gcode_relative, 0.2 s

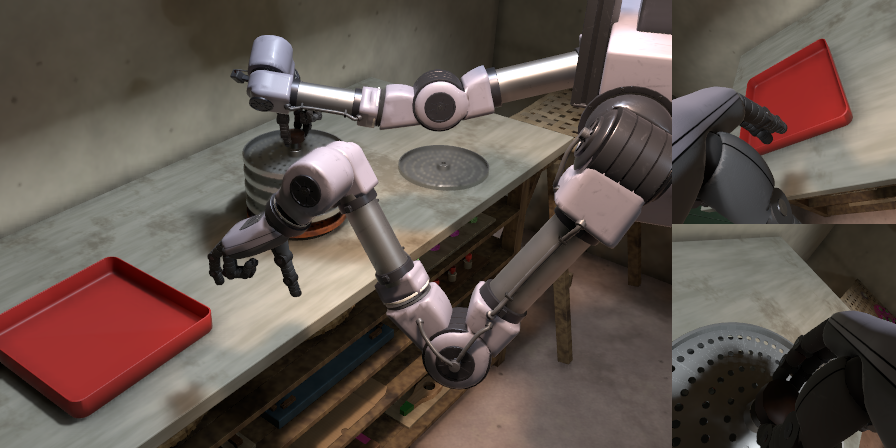R 665 -182 199, 0 0 -100, -9 -100 0, 38, tips 15 20 125, 23 72 125, 5 72 125, -11 40 66, -27 38 59. L 512 314 201, 0 0 -100, -100 0 0, 96, tips 15 12 123, 26 -105 124, 5 -106 125, -11 -40 66, -27 -38 60. Base. Camera 78 1135 866, 30 -80 -52, -94 -35 -1

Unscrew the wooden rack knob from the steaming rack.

T1 G91 G1 X0.7 Y0.3 Z0.9 A0.1 B0.0 C17.3 S19.7
T1 M100 (thumb) 1.3 15.4 -5.1
T1 M100 (index) -0.9 -8.3 -2.2
T1 M100 (middle) 0.0 -7.9 -2.4
T1 M100 (ring) 0.0 0.0 -1.0
T1 M100 (little) 0.2 0.3 -2.6
